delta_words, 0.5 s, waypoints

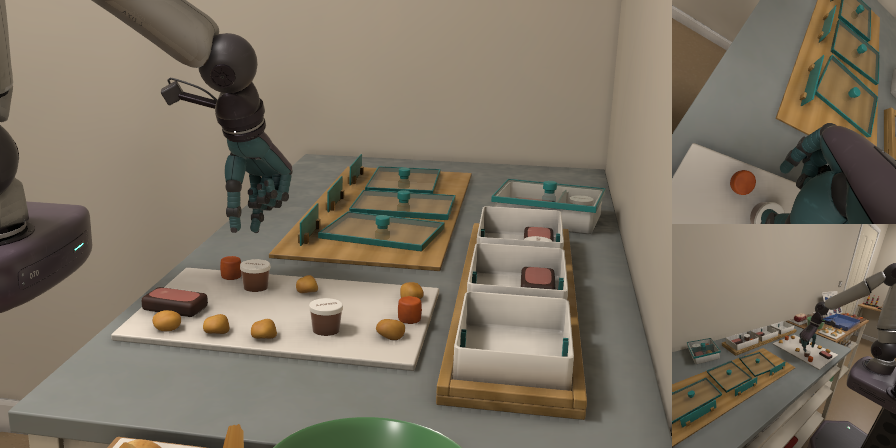R -128 379 1230, -9 96 -27, 40 29 87, 26, tips 15 19 124, 15 75 126, 6 44 74, -10 40 66, -21 39 60. Base. Camera 1322, 0 30 96, 100 0 0

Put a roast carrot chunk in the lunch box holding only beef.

R left 22 down 20 away 3 tipnear 2 cw 1 tipleft 3 close 1t500500500i500500499m499500500r499500499l500500500 B500500500
